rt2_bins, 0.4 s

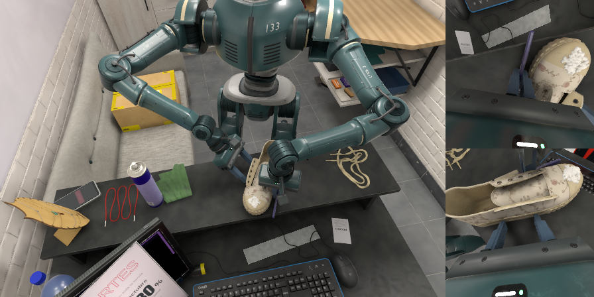R 406 36 22, 15 66 -74, 97 -23 -1, 56. L 469 138 15, -1 1 -100, -4 -100 -1, 5. Base. Camera 892 139 785, -58 -21 -79, -23 97 -9

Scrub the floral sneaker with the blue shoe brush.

0 128 128 128 128 128 128 125 128 128 128 128 128 128 255 128 128 128
